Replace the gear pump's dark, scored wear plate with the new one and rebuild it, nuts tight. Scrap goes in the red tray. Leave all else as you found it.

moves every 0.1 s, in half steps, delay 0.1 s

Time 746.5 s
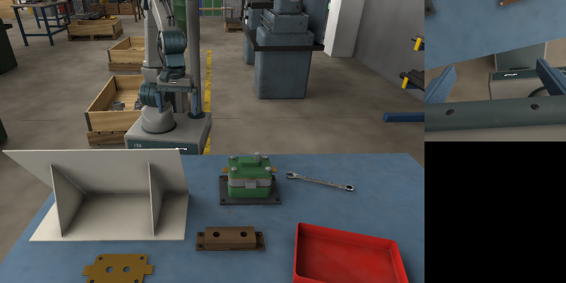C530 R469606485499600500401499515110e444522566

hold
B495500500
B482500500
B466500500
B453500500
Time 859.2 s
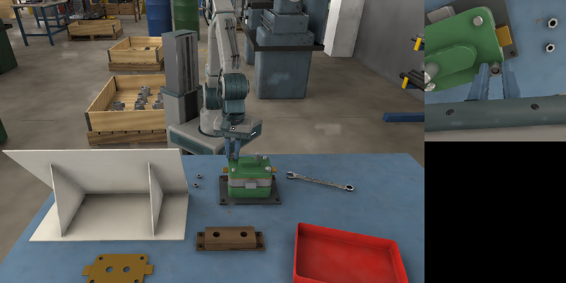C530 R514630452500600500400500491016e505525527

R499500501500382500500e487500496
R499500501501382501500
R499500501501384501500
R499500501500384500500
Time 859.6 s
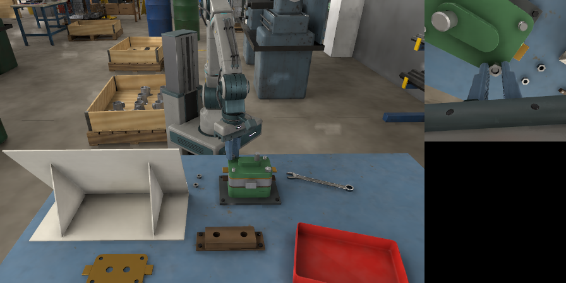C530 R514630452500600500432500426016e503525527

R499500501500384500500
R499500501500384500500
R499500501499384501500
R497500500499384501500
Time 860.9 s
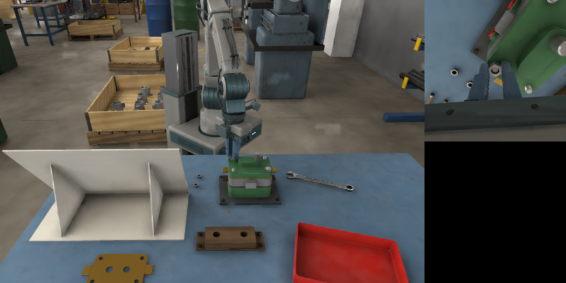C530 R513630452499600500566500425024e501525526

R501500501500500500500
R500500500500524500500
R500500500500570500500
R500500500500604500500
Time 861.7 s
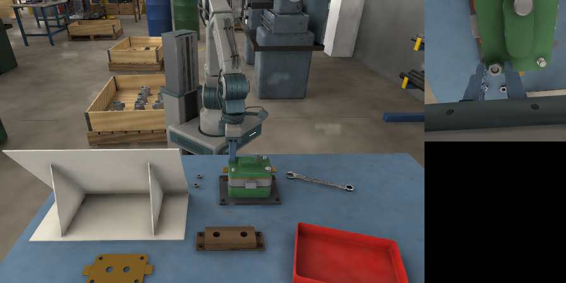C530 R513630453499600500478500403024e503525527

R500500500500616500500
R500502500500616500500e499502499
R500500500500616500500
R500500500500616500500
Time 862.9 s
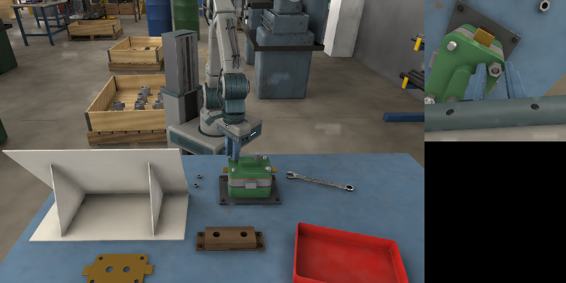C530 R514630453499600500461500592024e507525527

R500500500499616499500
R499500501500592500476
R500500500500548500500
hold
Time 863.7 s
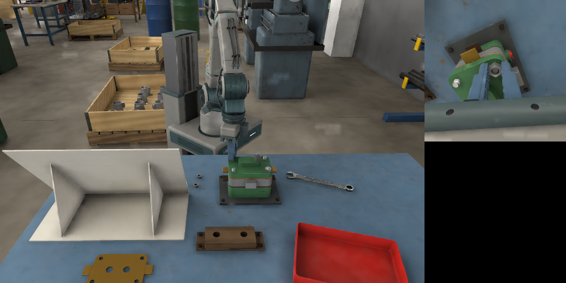C530 R513630453499600499520501598016e508525528

R500500500500384500500
R500500500500384500500
R500500500500384500500
R500500500500384500500
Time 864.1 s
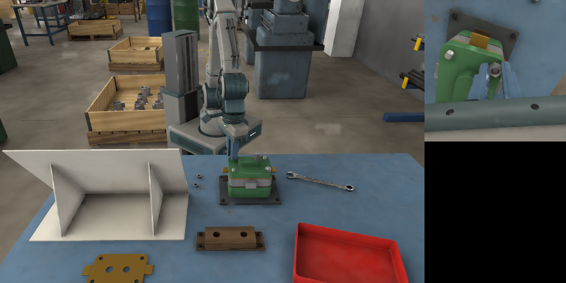C530 R514630452500600499434500575016e507525528

R500500500500384500500
R500500500500384500500e486500498
R499500501500382500500
R499500501500384500500
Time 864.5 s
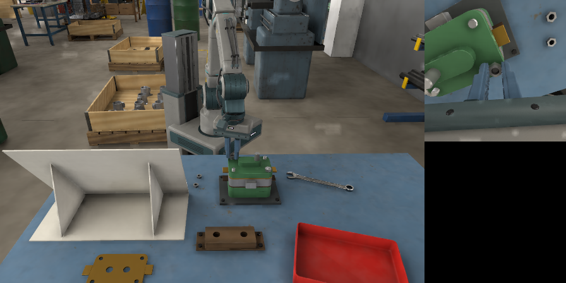C530 R514630452500600500400500501016e504525527

R499500501500384503500
R499500501500384503500
R499500501500384500500
R499500501500384500500
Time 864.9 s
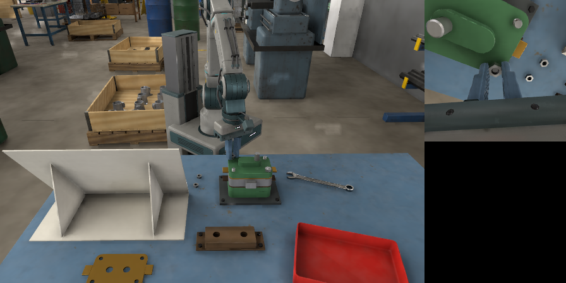C530 R514630452499600500425499434016e503525527

R499500501500384500500
R499500501500382500500
R497500500499382501500
R497500500499384501500
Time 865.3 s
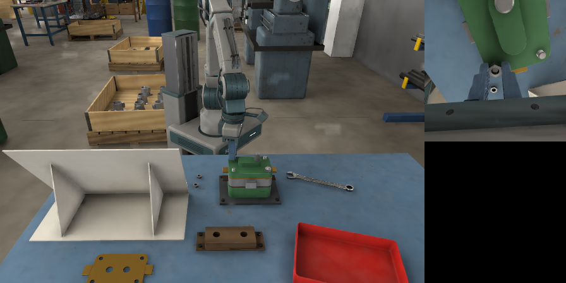C530 R514630453500600500499500400016e502525527

R497500500500384500500
R497500500500410500500
R497500500499454501500
hold
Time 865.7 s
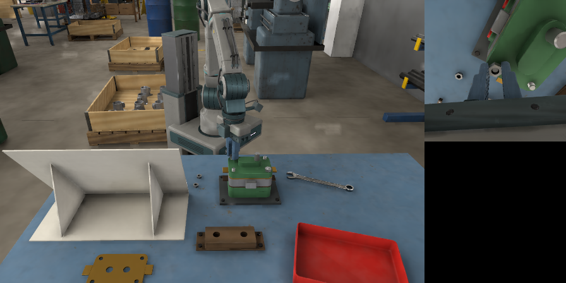C530 R514630453499600500564500423016e501525527

R499500499500498500500
hold
hold
hold
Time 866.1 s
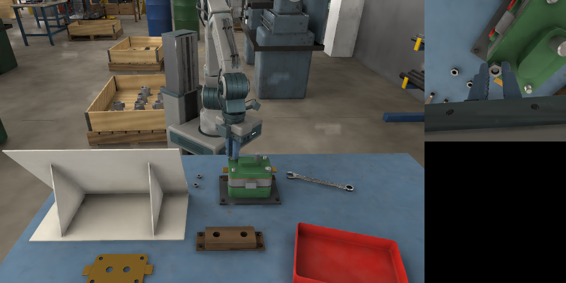C530 R514630453499600500566500425016e501525527

R497500500500502500510
R497500500500502500508
hold
hold
R501498499499526501500
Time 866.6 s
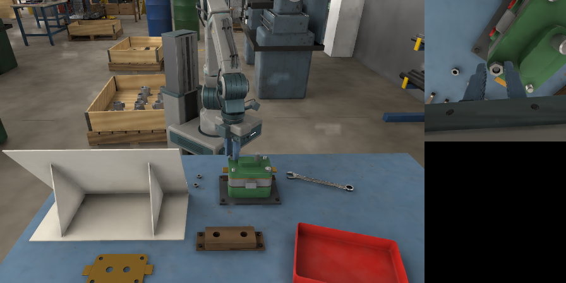C530 R513630453499600500566500425024e501525527

R501498499500570500500
R500500500500602500500
R500502500500614500500
R500500500500616500500
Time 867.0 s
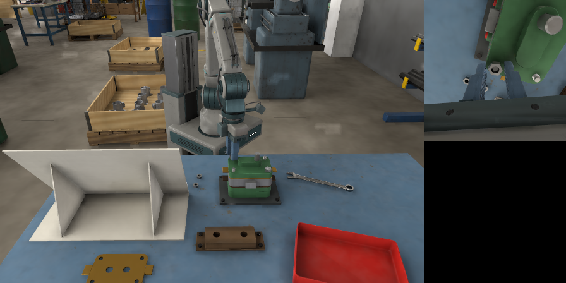C530 R513629453499600500520500402024e503525527

R500500500500618500500
R500500500500618500500
R500500500500616500500
R500500500500616500500e499500499
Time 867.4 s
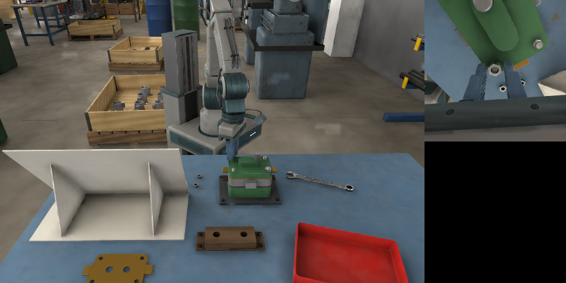C530 R513630452499600500440499420024e504525527

R500500500500616500500
R500500500500616500500
R503500500500616500500
R500500500500616500500
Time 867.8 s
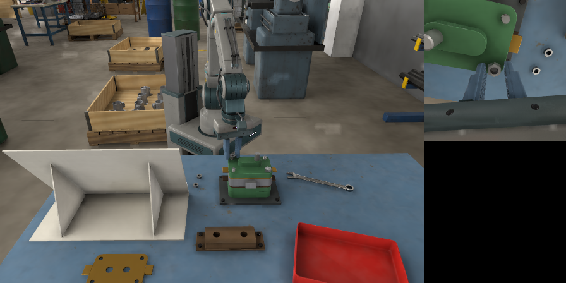C530 R513630453499600500400499491024e505525527

R500500500499616499500
R500500500499616499500
R500498500500616500500
R500500500500616500500
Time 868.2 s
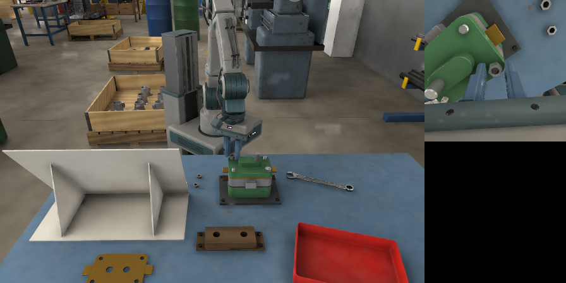C530 R514629453499600499427500568024e506525527

R500500500500618500500
R500500500500618500500
R500500500500616500500
R500500500499590499476
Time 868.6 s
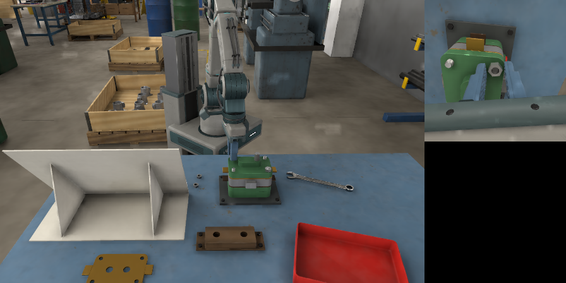C530 R514629452499600500512500599024e508525527

R500500500499546499500
R499500499500514500500
hold
R499500499500474500500
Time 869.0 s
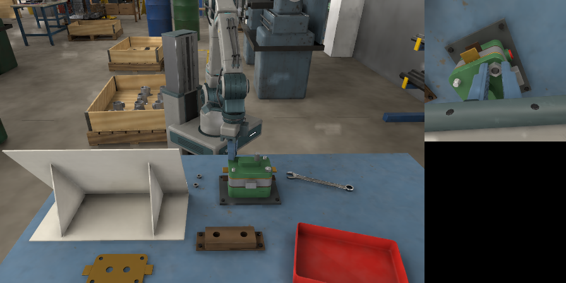C530 R514630453499600500533501594016e508525528

R500500500500430500500
R500498500500396500500
R500498500500384500500
R500498500500382500500
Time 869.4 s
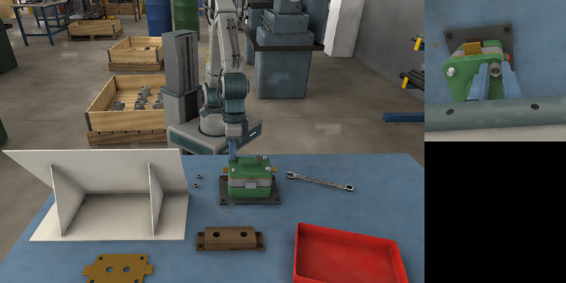C530 R514629453499600500481500598016e507525528

R500498500500384500500
R500498500500384500500
R500498500500384500500e487500499
R500498500500382500500
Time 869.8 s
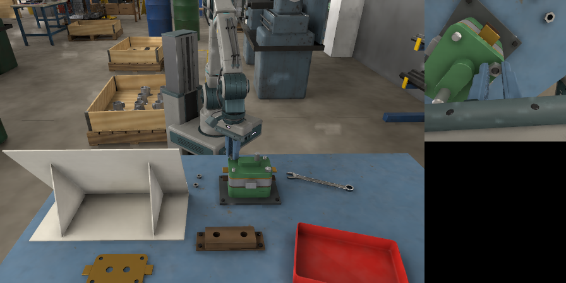C530 R514629453499600500414500551016e506525527

R500498500500384500500
R500498500500384500500
R499498501500384500500
R499498501500384500500
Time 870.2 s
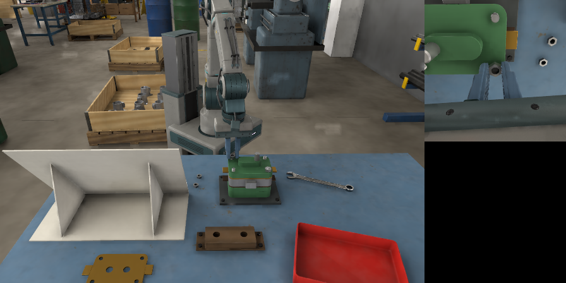C530 R514629453500600500408500461016e504525527

R499498501500384500500
R499498501500384500500
R499498501500382500500
R499498501500382500500
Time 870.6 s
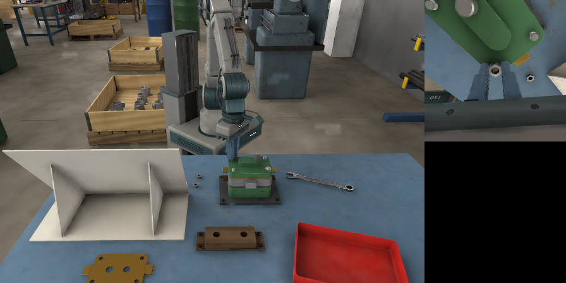C530 R514629453499600500468500405016e503525527

R499498501500384500500
R499498501500384500500
R500498500500384500500
R500500500500408500500
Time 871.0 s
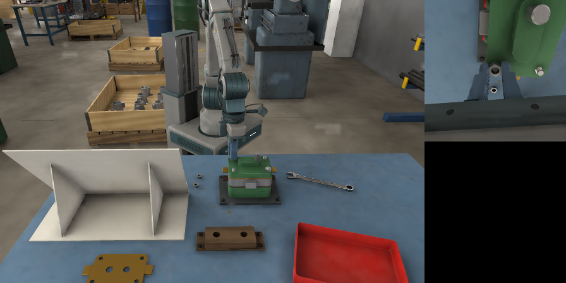C530 R514629453499600500540500408016e502525527

R500500500500454500500
hold
R497500500500498500500
hold
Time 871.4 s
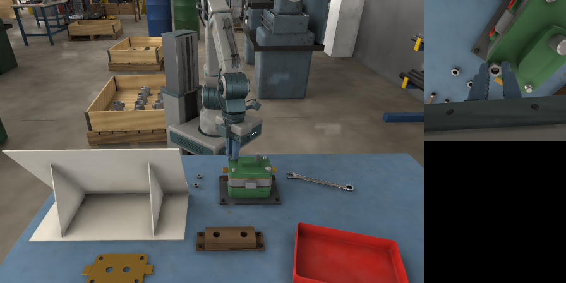C530 R514629453499600500566501425016e502525527

hold
hold
R500500500500502500510
R500500500500502500508
hold
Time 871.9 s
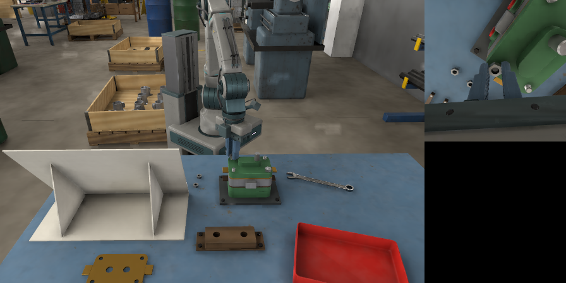C530 R514629453499600500566501425026e502525527

hold
R500500500500524500500
R500500500500568500500
R500498500500602500500e500500500
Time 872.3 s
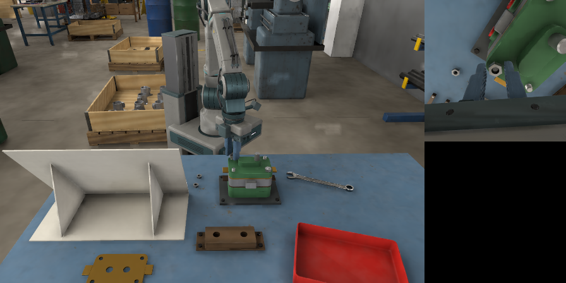C530 R513629453499600500556500417024e502525527

R500498500500616500500
R497500500500618500500
R500500500500616500500
R500500500500616500500
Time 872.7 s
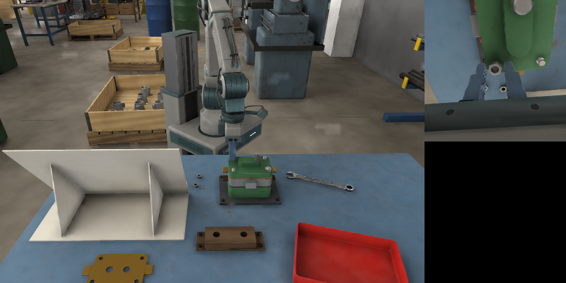C530 R513629453499600500478500403024e503525527

R500500500500616500500
R500500500500616500500
R500500500500616500500
R500500500500616500500
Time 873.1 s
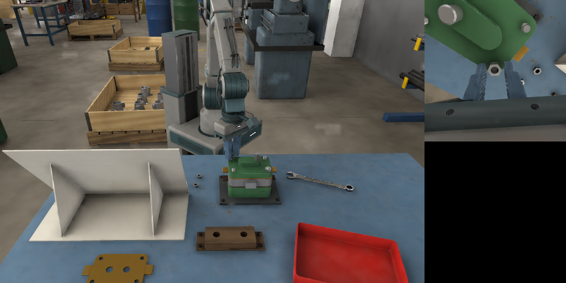C530 R513629453499600500408499461024e504525527

R500500500500616500500
R500500500500616500500
R500500500500618500500
R500500500500618500500
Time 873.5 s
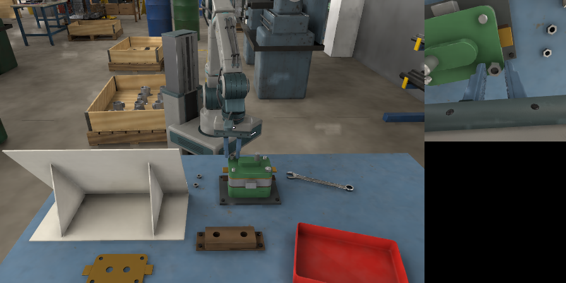C530 R513629453499600500409499542024e506525528

R500500500500616500500
R500500500499616499500
R500500500499616499500
R500500500500616500500
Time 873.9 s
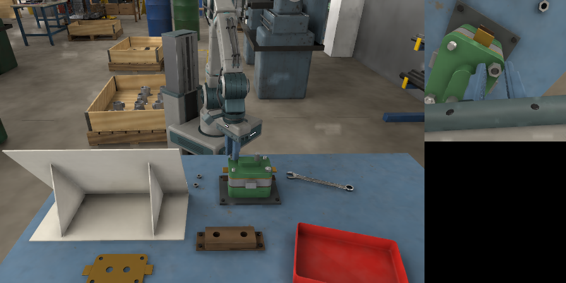C530 R513629453499600499471501596024e507525528

R500500500500616500500e499500499
R500500500500592500476
R499500501500548500500
R501500499
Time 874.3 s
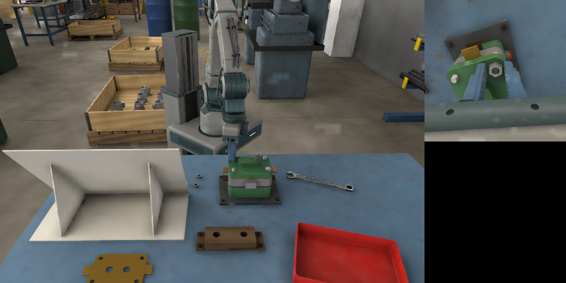C530 R513629453499600500531501595016e507525528

hold
R501500499499472499500
R501500499499424499500
R501500499500390500500
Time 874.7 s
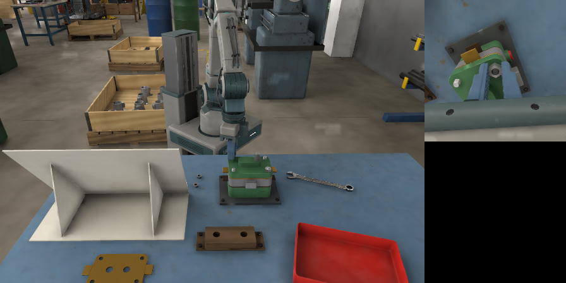C530 R513629453499600499510501600016e507525528

R501500499500378500500
R503500500500376500500
R501500501500376500500
R501500501500376500500
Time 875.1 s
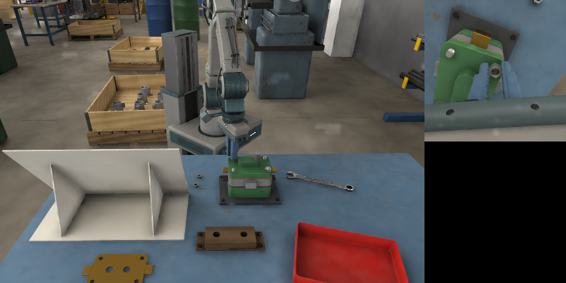C530 R513629452499600499429500571016e506525528

R501500501500376500500
R500500503501376501500
R500500503501376501500
R500500503501376501500
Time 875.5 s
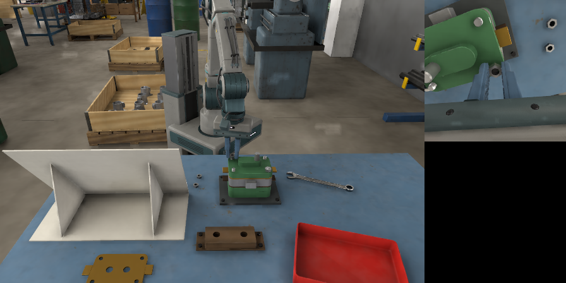C530 R514629452500600499400500501016e505525527

R499500504501378501500
R497500503501378501500
R497500503501376501500
R497498503500376500500
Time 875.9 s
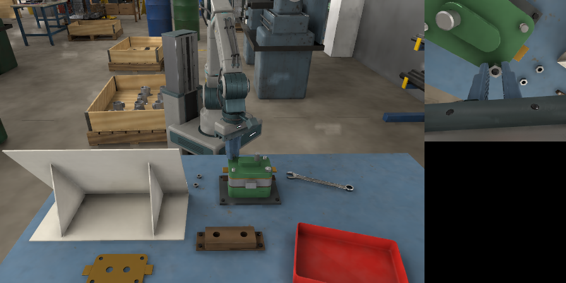C530 R514629452500600500436500423016e504525527

R496498502500376500500
R496496502500376500500
R496496502499376501500e486500501
R497494500499378501500
